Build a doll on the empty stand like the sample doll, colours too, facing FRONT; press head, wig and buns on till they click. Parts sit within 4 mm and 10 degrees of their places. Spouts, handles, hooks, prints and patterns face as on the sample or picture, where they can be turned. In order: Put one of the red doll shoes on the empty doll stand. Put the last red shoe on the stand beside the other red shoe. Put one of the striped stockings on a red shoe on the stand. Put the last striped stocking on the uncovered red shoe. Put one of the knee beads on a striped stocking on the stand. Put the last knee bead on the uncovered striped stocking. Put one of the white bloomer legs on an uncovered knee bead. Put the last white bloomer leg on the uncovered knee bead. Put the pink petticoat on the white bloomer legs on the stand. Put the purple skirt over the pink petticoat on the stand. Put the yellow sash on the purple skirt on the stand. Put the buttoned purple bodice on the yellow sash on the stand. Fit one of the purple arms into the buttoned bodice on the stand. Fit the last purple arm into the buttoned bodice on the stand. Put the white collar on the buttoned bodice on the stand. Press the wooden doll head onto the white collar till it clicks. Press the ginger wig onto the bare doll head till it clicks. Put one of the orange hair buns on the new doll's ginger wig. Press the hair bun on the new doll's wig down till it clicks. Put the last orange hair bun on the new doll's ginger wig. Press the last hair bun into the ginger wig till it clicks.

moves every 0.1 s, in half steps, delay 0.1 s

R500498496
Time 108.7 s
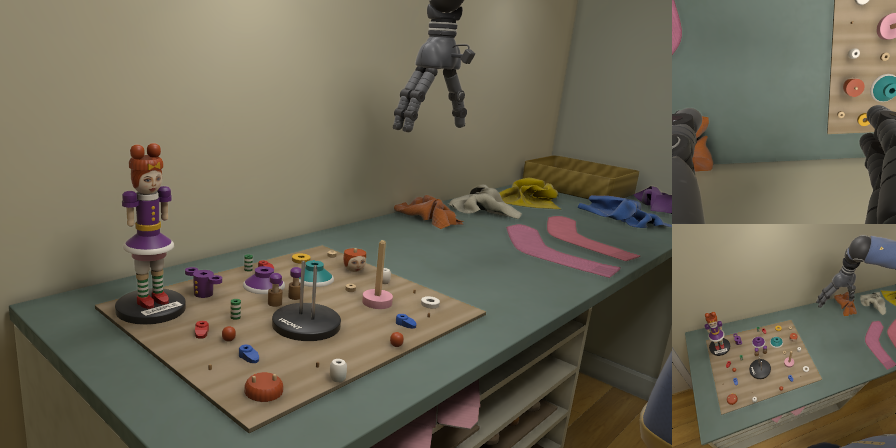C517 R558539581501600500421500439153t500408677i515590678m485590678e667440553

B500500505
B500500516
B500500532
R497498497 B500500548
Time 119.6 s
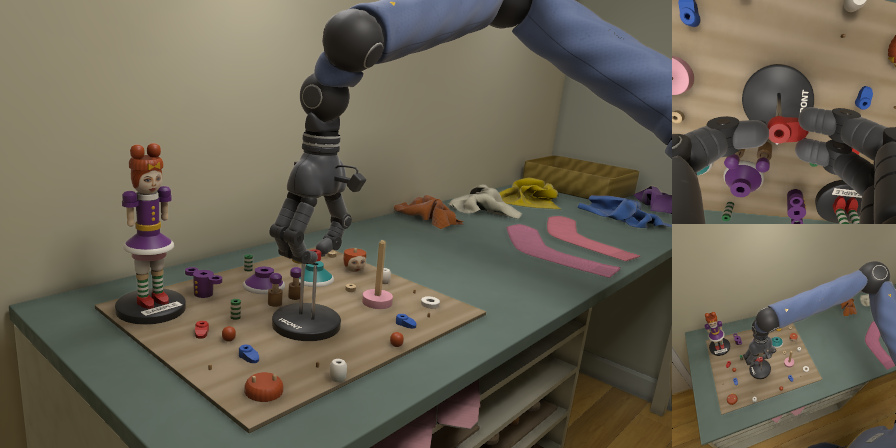C517 R497587483498600498436497423024t500475658i515522660m485522660e583473550

hold
hold
hold
R501500497
R504504498
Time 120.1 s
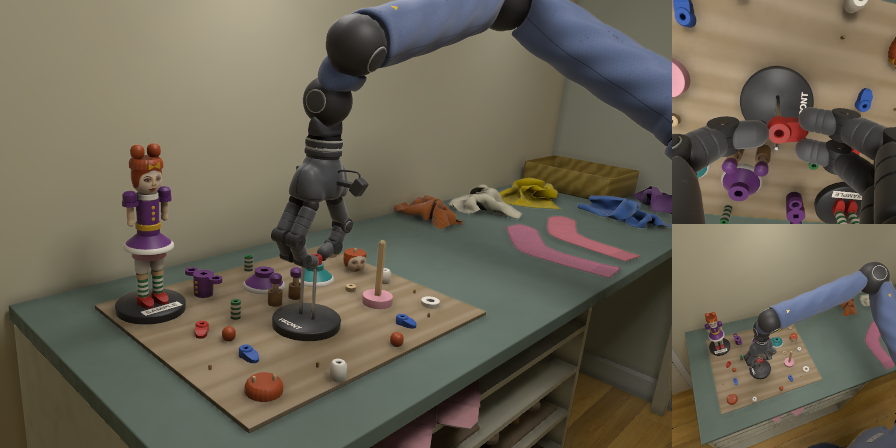C517 R498588482497600497436496423024t500475658i515522660m485522660e583474552

R504508498
R501510497
R501518497
R501528497
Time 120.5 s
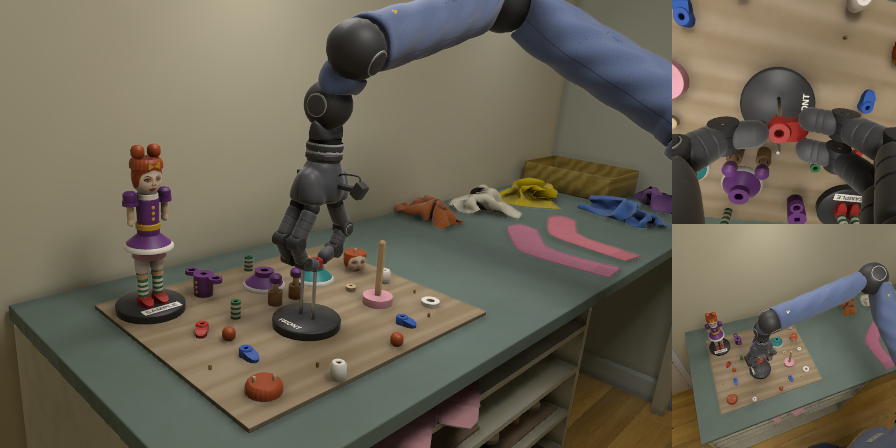C517 R498590482497600497436496423024t500475658i515522660m485522660e583475552

R501542497e486526502
R499554498e484530503
R501560497
R501558497500500500500
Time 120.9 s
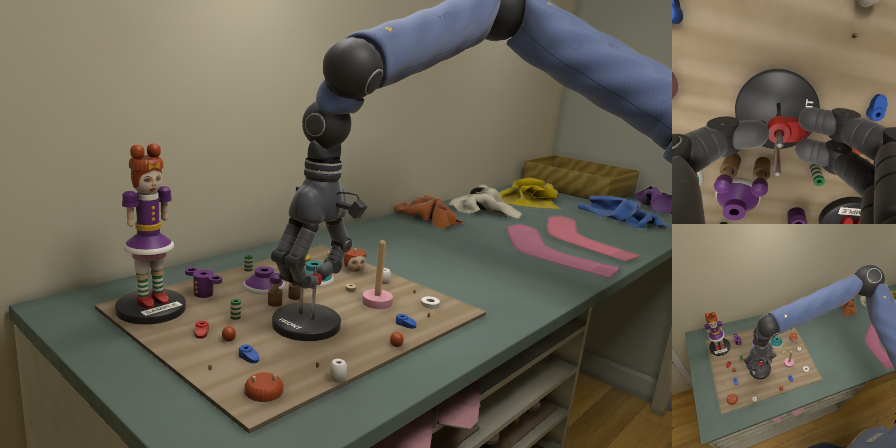C517 R498599482498600497436496423024t500475658i515522660m485522660e580480552

R501554497
R499548498
R501536497
R501522497t500502499i500498499m500498499e494514501
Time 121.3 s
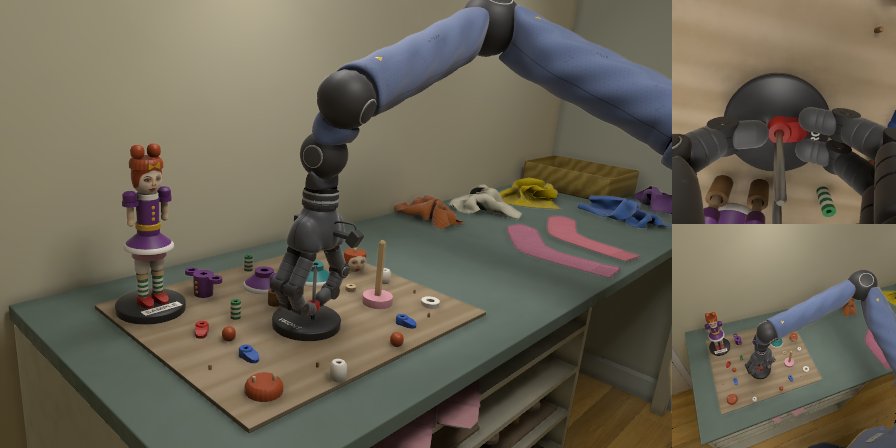C517 R498611482498600497436496423024t500475658i515522660m485522660e577487554

R502510499t500501500i500499500m500499500
Rt500499500i500501500m500501500
Rt500498500i500502500m500502500
Rt500496500i500504500m500504500
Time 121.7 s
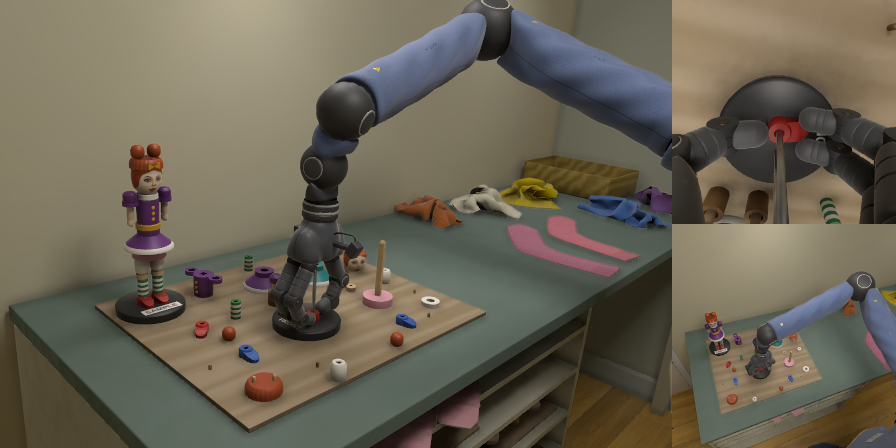C517 R498614482498600497436496423025t500475658i515522661m485522661e576488554

Rt500495500i500505500m500505500
Rt500497500i500506500m500506500
Ri500504500
Rm500502500
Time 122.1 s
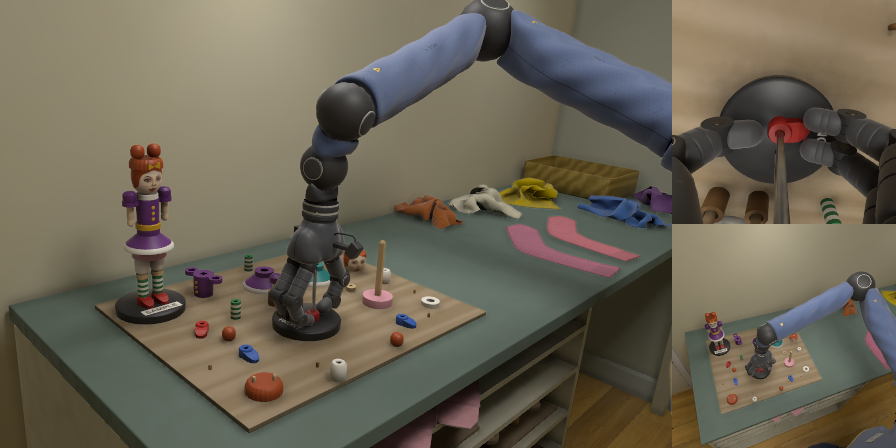C517 R498614482498600497436496423034t500470658i515527660m485527660e576489554

hold
hold
hold
R501472497500498500500
R501446497
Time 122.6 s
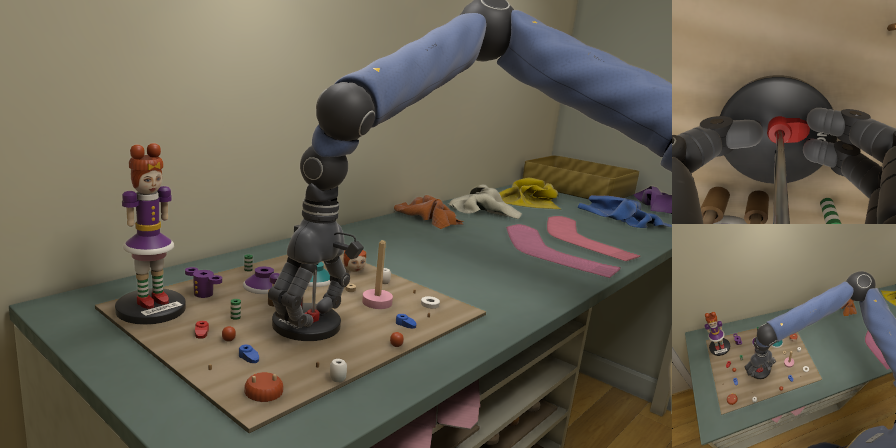C517 R498614482498600497436496423036t500470658i515529661m485529660e576489554

R501416497
R500404496502498499500e521446489
R493398494500496500500e520442480
R484406494502494499500e510450474
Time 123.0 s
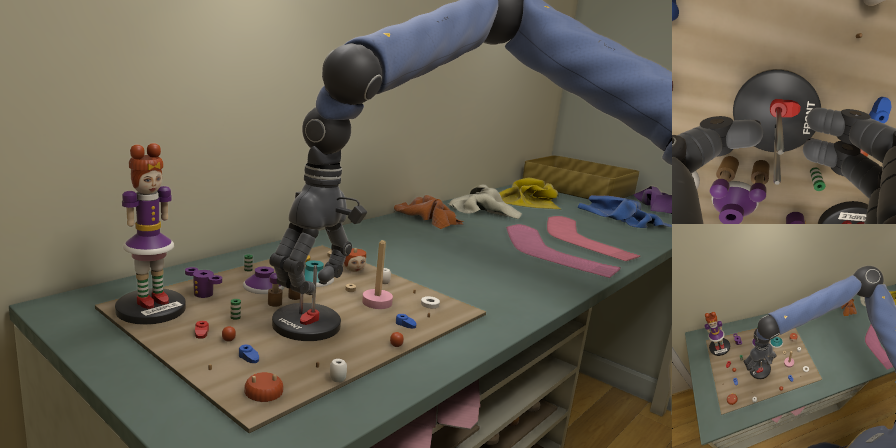C517 R498597482497600497438496422036t500470658i515529661m485529660e580480553

R464428492501486497500e494464461
R446452487501474497500
R433476486502468499500
R427490484503466501500
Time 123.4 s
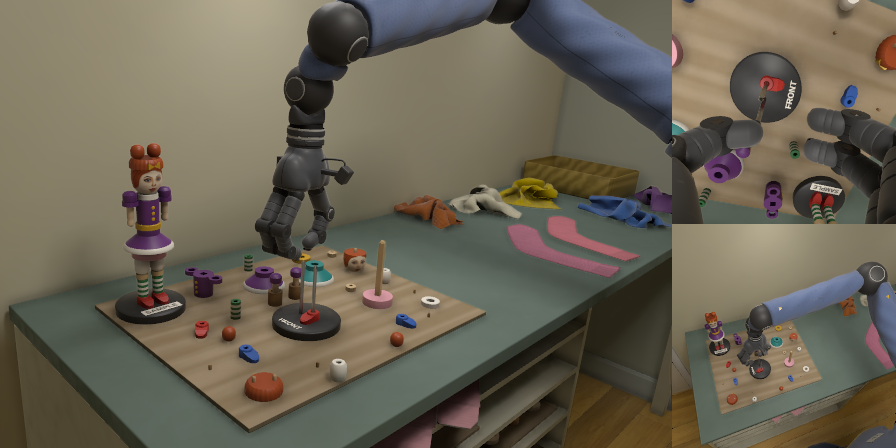C517 R489584480499600497449497414036t500470658i515529661m485529660e580471545

R425506483503466501500
R425522483504466500500
R423544484503470501500e442528427
R423560484503474501500
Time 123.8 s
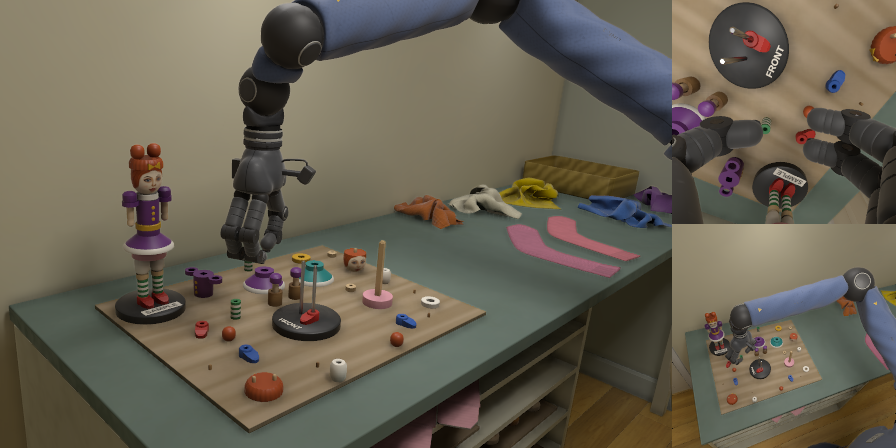C517 R473586478500600498471499404036t500470658i515529661m485529660e570472532

R428572486503476501500
R433576486503476503500
R442572488502478504500
R454564490501482502500
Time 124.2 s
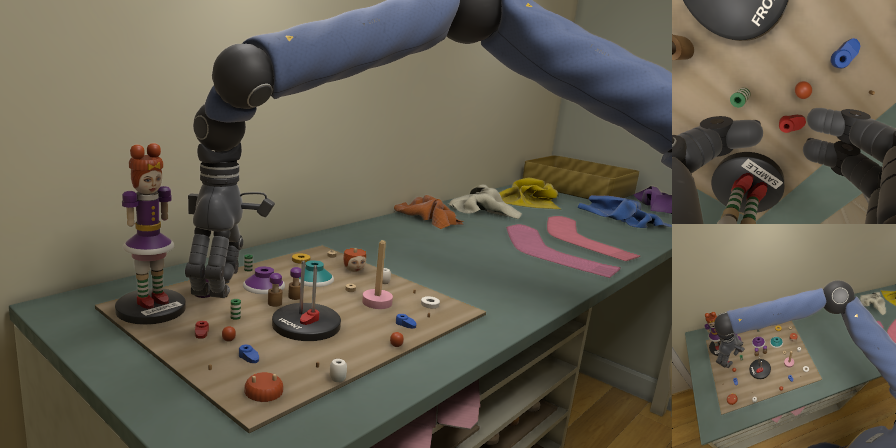C517 R458602475501600500488500401036t500470658i515529661m485529660e559481518

R471550493501484502500
R485536496501486502500
R495516498502492504500
hold
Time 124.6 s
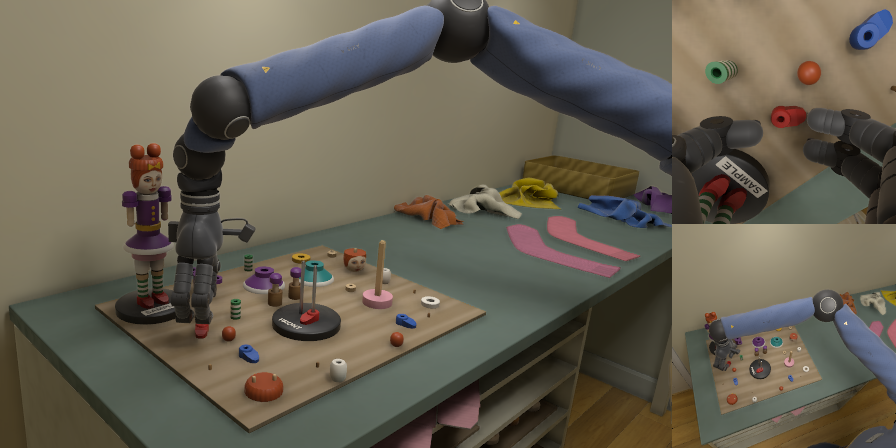C517 R452611474501600500499500400036t500470658i515529661m485529660e553489512

hold
hold
R503516497
R503532497e489522494
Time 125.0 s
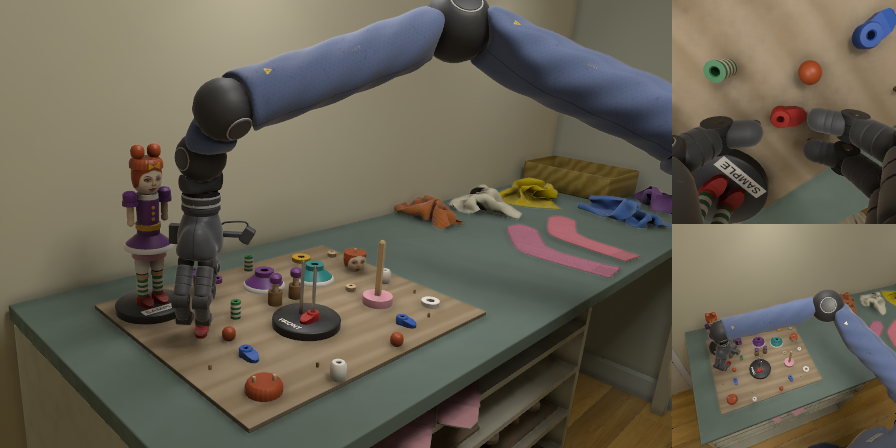C517 R452612474500600500500500400036t500470658i515529661m485529660e553490512

R503536497
R501524497
R502512499
R502502499
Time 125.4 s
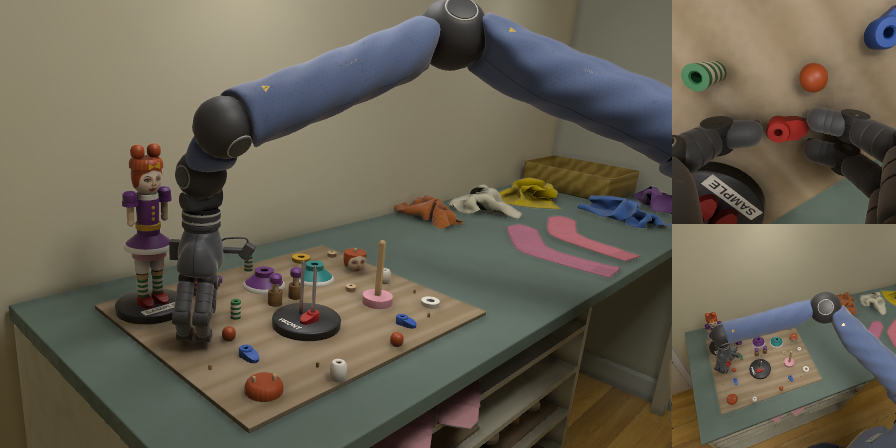C517 R453618474500600500500500400036t500470658i515529661m485529660e552493512

hold
Rt500505500i500495499m500495499
Rt500506500
Ri500495500m500495500
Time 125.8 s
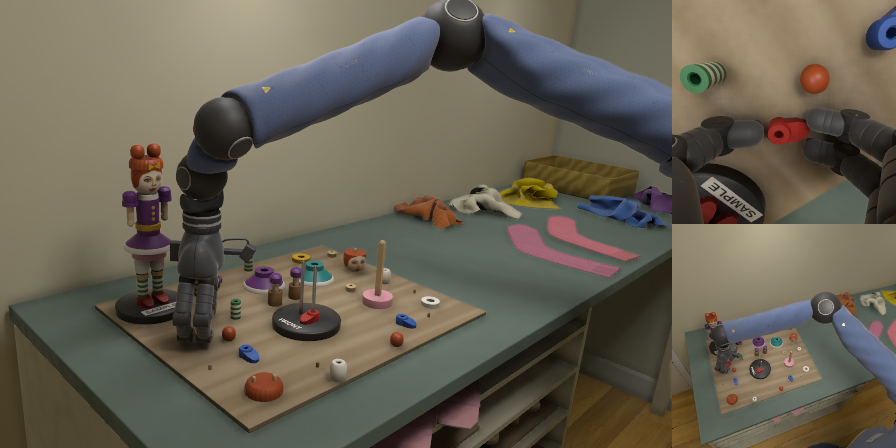C517 R453619474500600500500500400032t500472658i515527660m485527660e552493512

Ri500495500m500495500
Rt500497500i500501500m500495500
Rt500498500i500499500m500500499
Rt500501499i500499499m500500499
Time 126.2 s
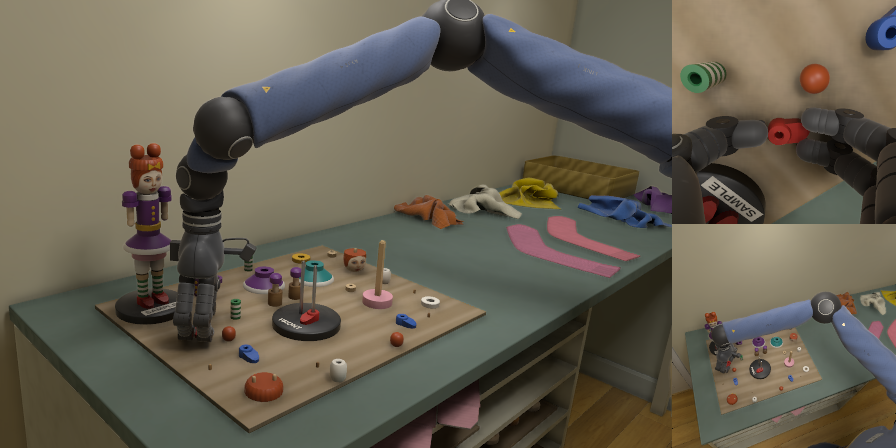C517 R453618474500600500500500400027t500474659i515524660m485522660e552493512

Rt500501499
Rt500502499i500498499m500499500
hold
Ri500498500
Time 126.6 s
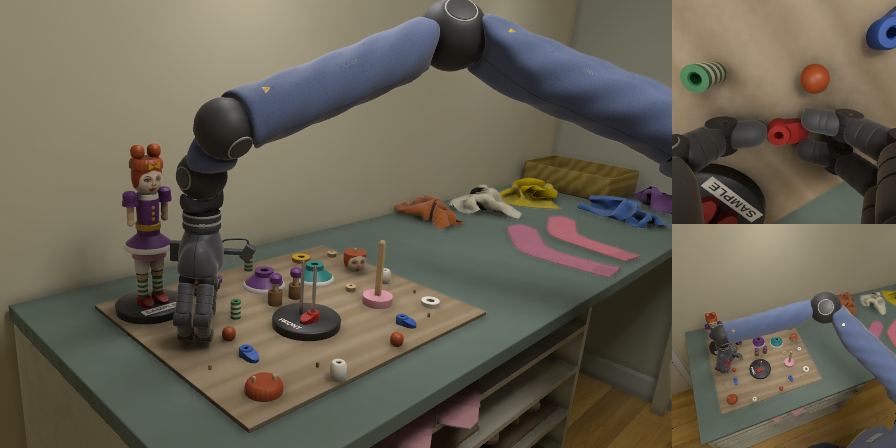C517 R453619474500600500500500400027t500474658i515524660m485522659e552493512

hold
Rt500502500m500499500
R502494499
R504480498500504500500i500498500m500498500
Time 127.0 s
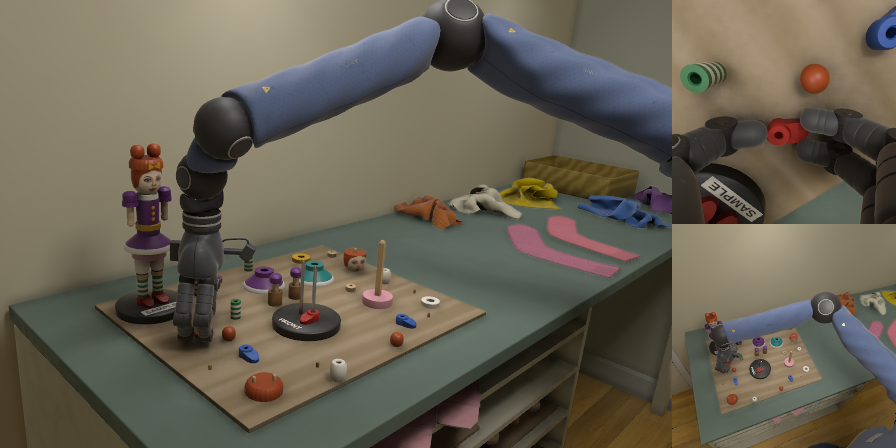C517 R453618474500600500500500400026t500474658i515523660m485522660e552493512

R509462500500510500500t500502499
R527440508500520500500i500497499
R549428513500530500500t500502499m500497499
R566424521500536500500t500502500e542454556
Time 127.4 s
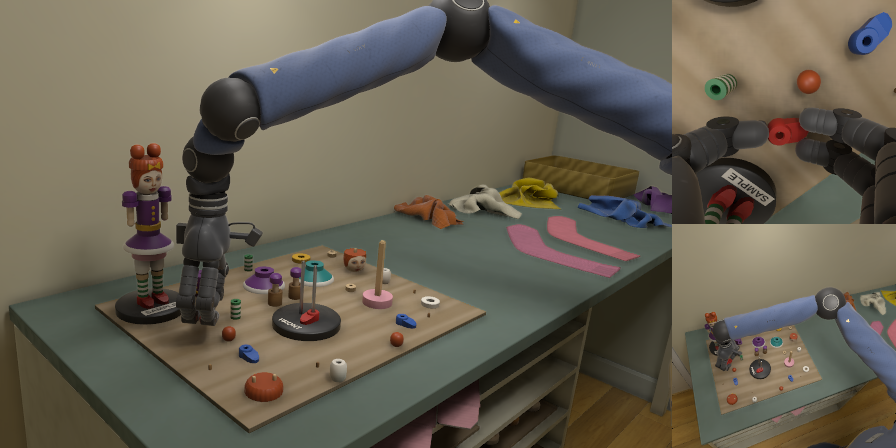C517 R456610475499600500489500401024t500475658i515522660m485522660e554489515

R574424524499538498500t500503500
R577428525499538498500t500503499i500497499
R576434524499540498500
R573442523499540498500t500503499m500496499
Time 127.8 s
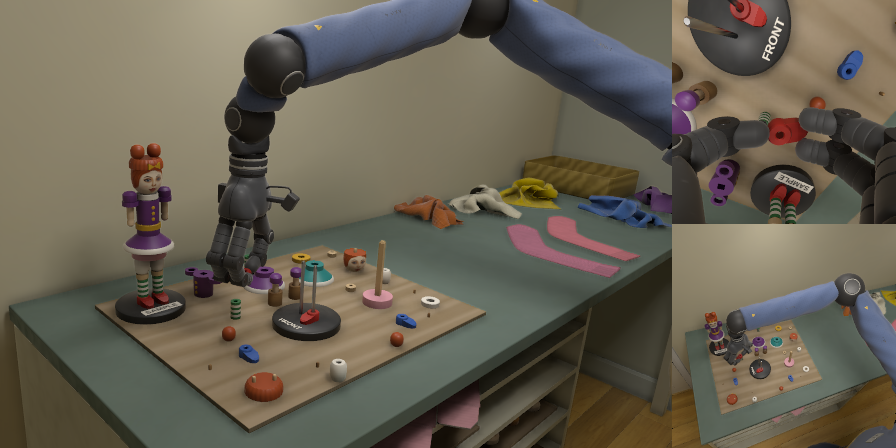C517 R471595480499600500463500407024t500476658i515522660m485522660e565479529

R569448522501540497500e543476549
R569456522501536497500e545468539
R564460518499532498500e549456527
R552478514498532496500e537470521
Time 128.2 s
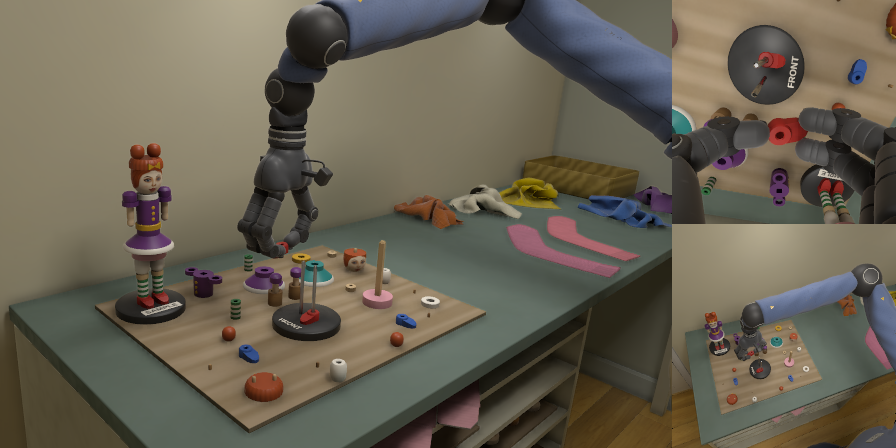C517 R485585486499600501439500420023t500476658i515522660m485521661e576472541

R535492511499530498500
R517502504501518497500
R506500499
Rt500502499m500497498
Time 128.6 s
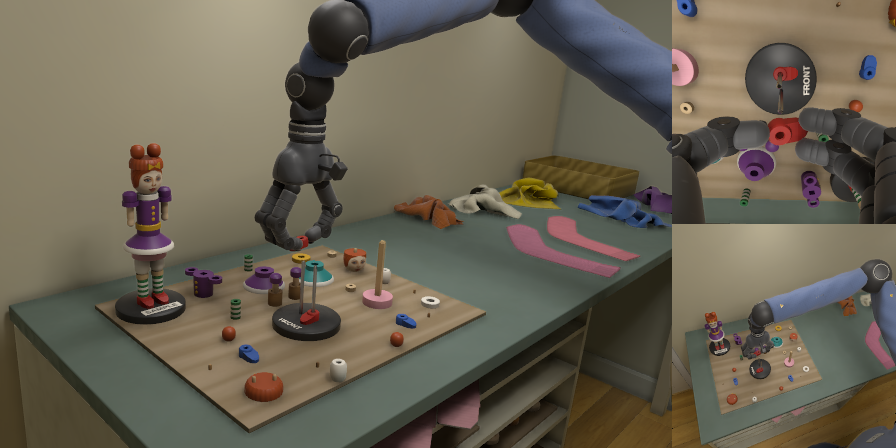C517 R492583488500600501427500432023t500476658i515522660m485521661e582468545

hold
hold
hold
R505512496492502508500
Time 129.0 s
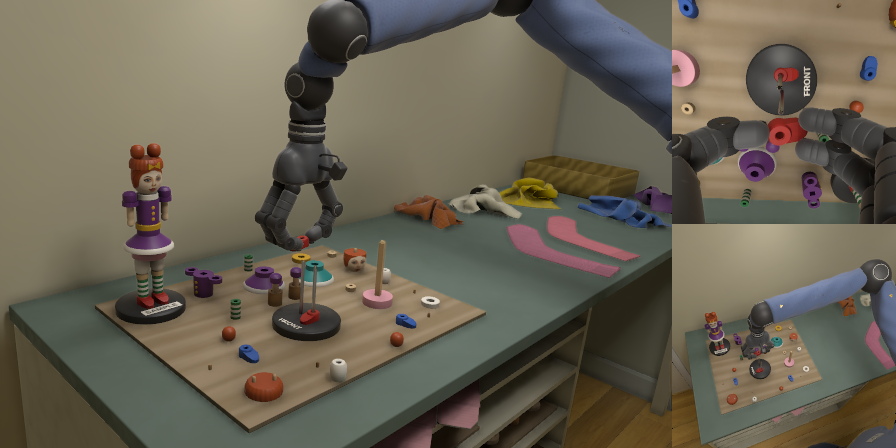C517 R492583488500600501427500432024t500476658i515522660m485521661e582468545

R508524492486502517500
R509526496486502517500
R505520498490500511500
R501510493
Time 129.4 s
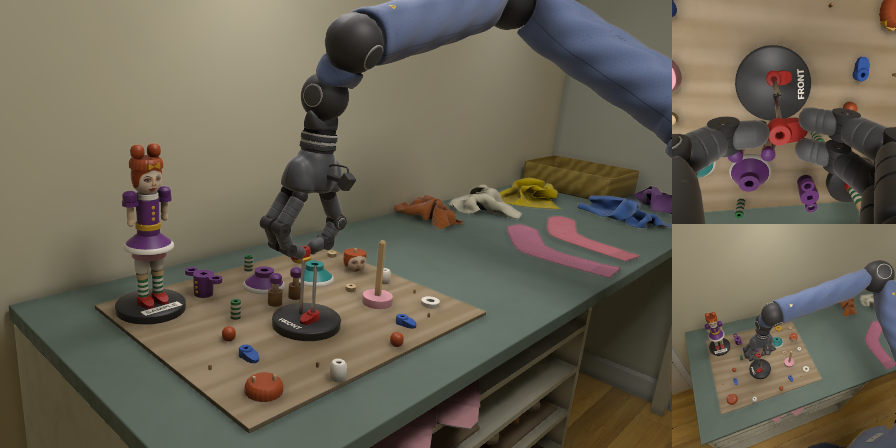C517 R493588487491599493427489433024t500476658i515522660m485521661e587473555

Rt500502500
hold
hold
hold
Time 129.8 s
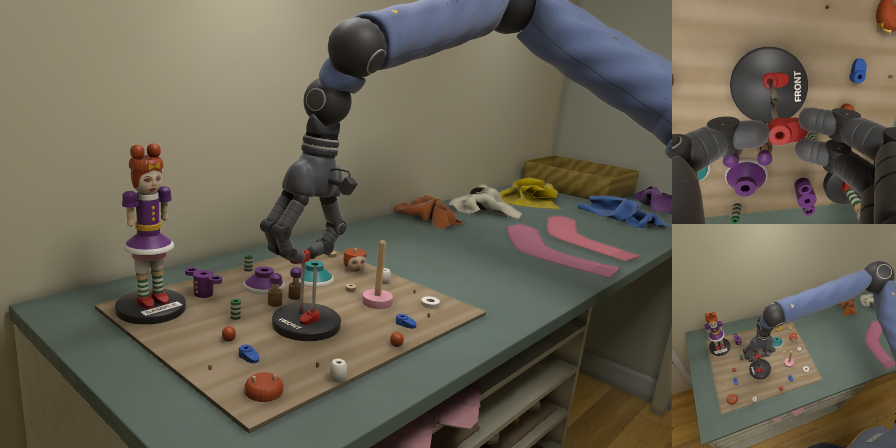C517 R493589486490599492427487433024t500476658i515522660m485521661e587475557

hold
R499502498500502500500
R499504498501502497500
R501510497
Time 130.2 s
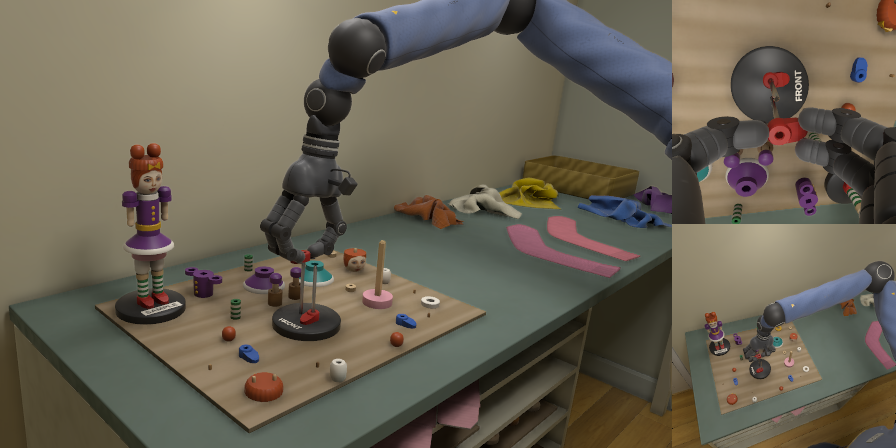C517 R493589487490599491427487433024t500476658i515522660m485521661e587475558

R501514497
R501532497
R501548497e484528503
R499564498e482534504
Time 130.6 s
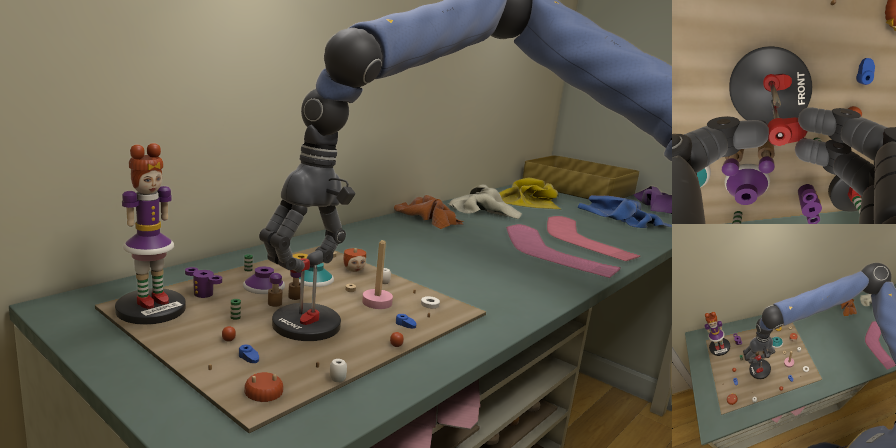C517 R493594487491599492426488433024t500476658i515521660m485521660e586478557

R499564498
R502562499
R502558499
R499544498
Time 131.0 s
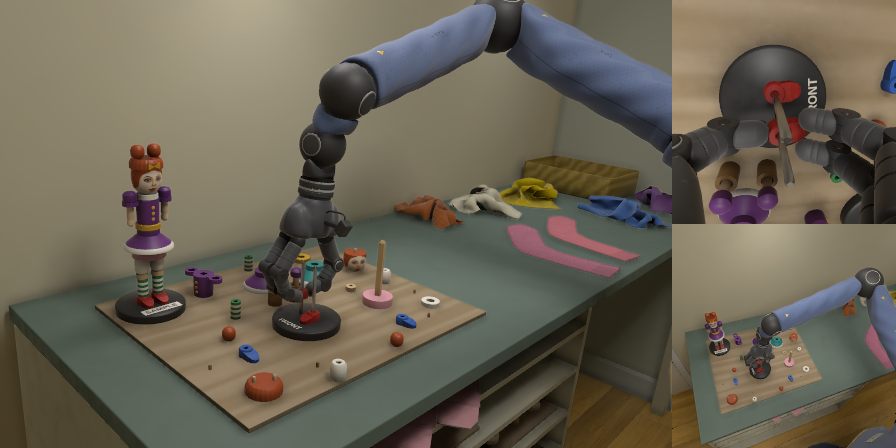C517 R493608487491599492426488433024t500476658i515522660m485521660e582485558

R499528498
R499510498t500501499i500500499m500500499
Rt500497500i500504500m500504500
Rt500495501i500507500m500507500
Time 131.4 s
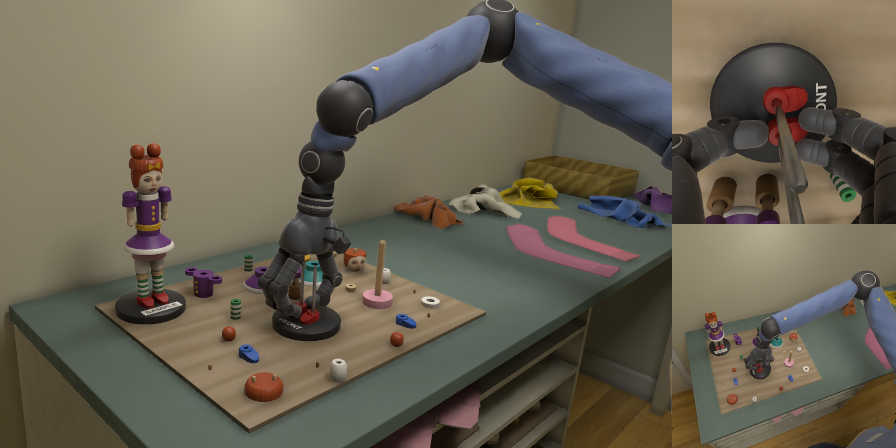C517 R493613487491599492426488433024t500476658i515522660m485522660e580489559

R501498497t500494501m500507500
Rt500496500
Rm500502500
hold
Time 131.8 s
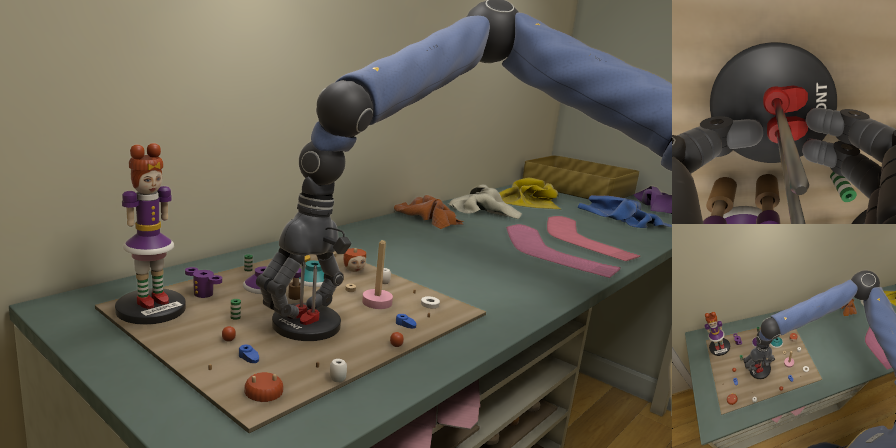C517 R493614487491599492426488433037t500470658i515528660m485529660e580489559

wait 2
R497480499502496499500e499486492
R488462499502492499500t500506500i500496500m500496500e496476482
R465454500504482498500i500495500m500495500e484470463
R444460503507474495500t500506500i500495500m500495500
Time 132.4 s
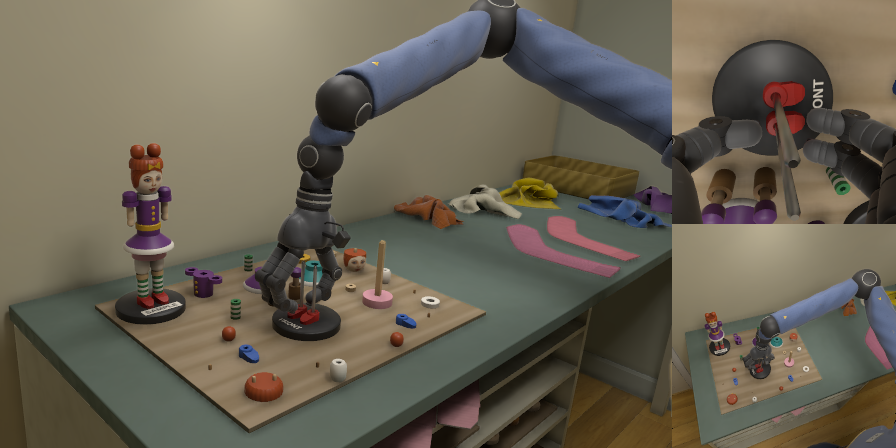C517 R491610487491599492428488431036t500470658i515528660m485528660e580486557

R428466505507470495500i500495500m500495500
R425472504507468495500t500502500i500496500m500496500
R428478505508466494500t500502500
R434482503509468496500t500500499i500498499m500498499e451490412
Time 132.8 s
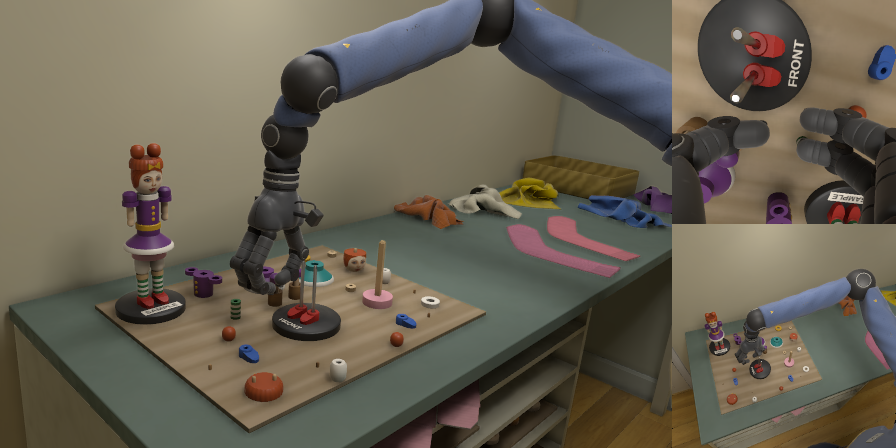C517 R478603488496600495444494418024t500476659i515522660m485522660e573482545

R444500501508474499500t500505497i500494498m500494498e460500428
R459516501506480499500t500501499i500498499m500499499
R477526502504488500500t500505499i500496499m500496499
R491526500503494501500t500499502i500503501m500503501
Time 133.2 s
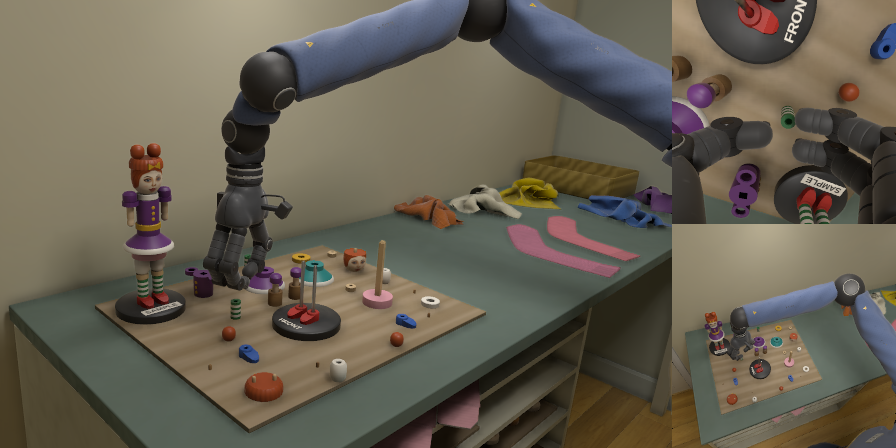C517 R466603489500600499461499408016t500479657i515518659m485518659e565481530

R499516498
R501504497
hold
hold
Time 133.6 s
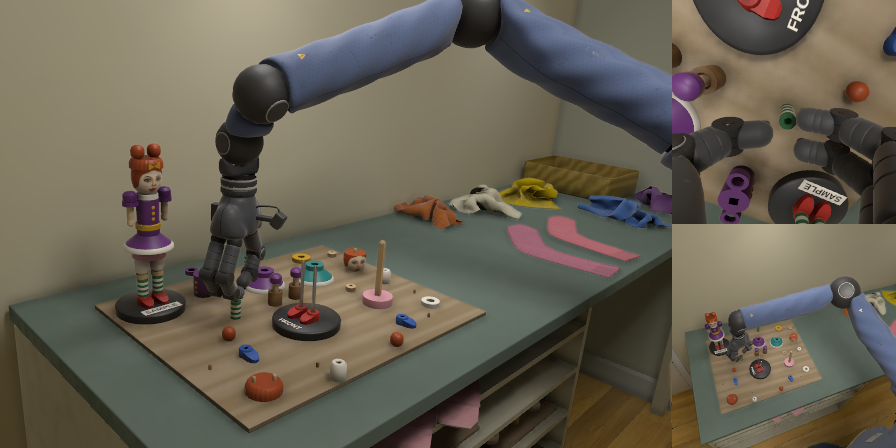C517 R465607489500600500463500407019t500479658i515520660m485520660e563483529

R501514497
R501528497
R501536497
R501532497
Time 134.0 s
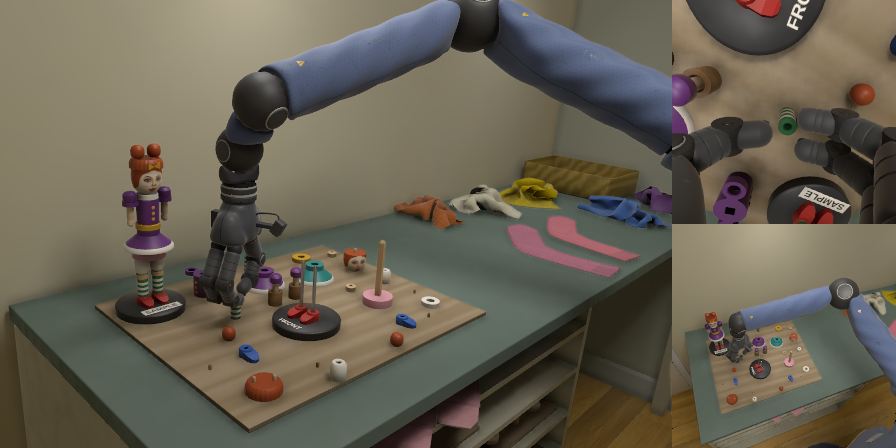C517 R465611489500600500463500407020t500479658i515520660m485521660e562485530

R503526497
R502518499
hold
hold
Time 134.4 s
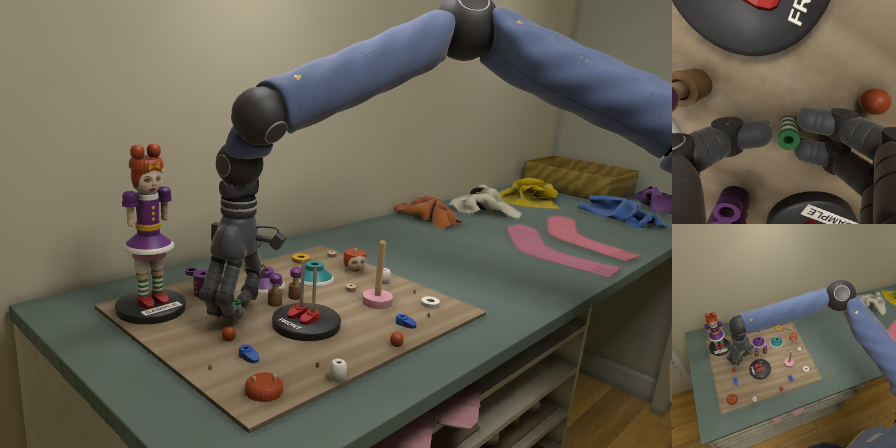C517 R465617489500600500463500407020t500479658i515520660m485521660e561489530

hold
R501498497t500506500i500495500m500496500
hold
Rm500496500
Rt500503500i500495500m500496500
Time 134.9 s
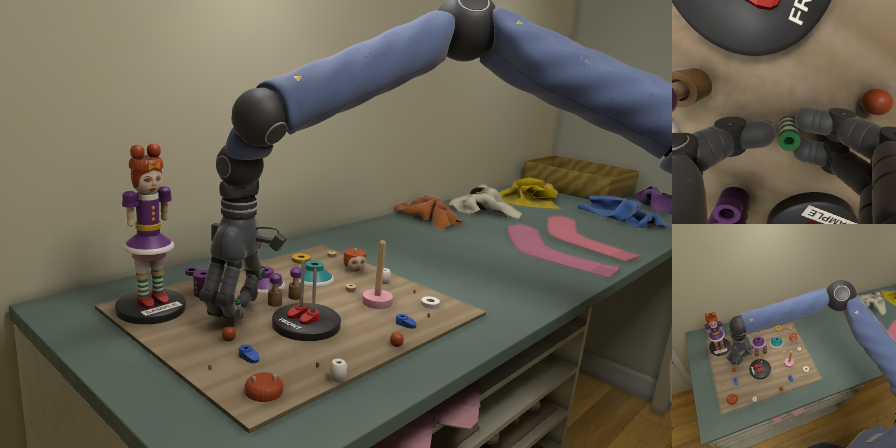C517 R465617489500600500463500407013t500482658i515517660m485518660e561489531

Rt500503500i500495500m500496500
Rt500499500m500496500
Ri500500499m500500499
R501498497t500501498i500500499m500499499
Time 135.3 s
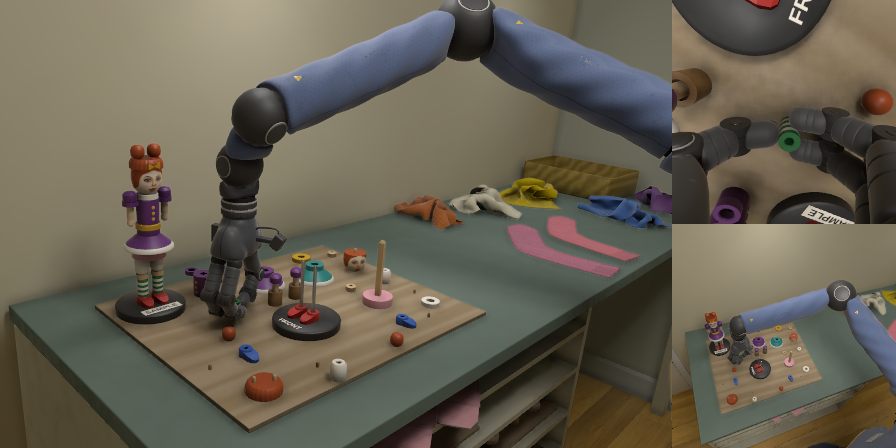C517 R465617489500600500463500407007t500485659i515513660m485515660e561489531

Rt500503498i500500499
hold
Rt500503499i500498499m500498499
hold
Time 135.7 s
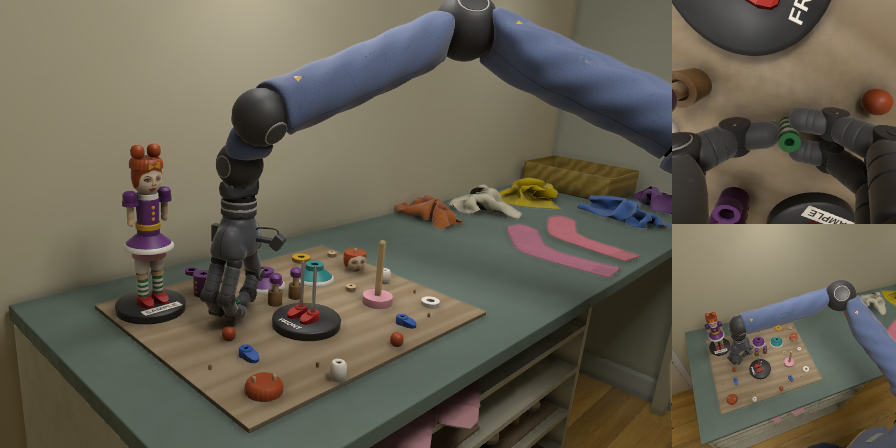C517 R465617489500600500463500407007t500485658i515513659m485515659e561489531

hold
R501480497e498490490
R503458497
R509428496
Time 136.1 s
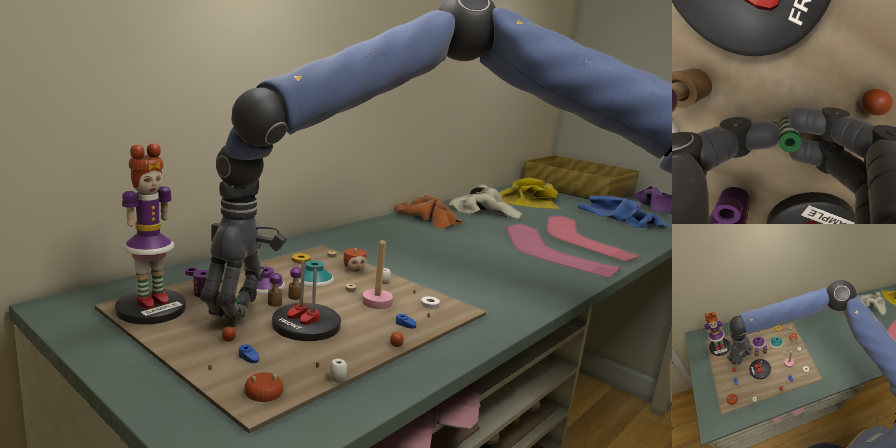C517 R465616489500600500463500407006t500485658i515513659m485515659e561488530

R521412493
R545408489e537442510
R568414486
R584426483499498498500
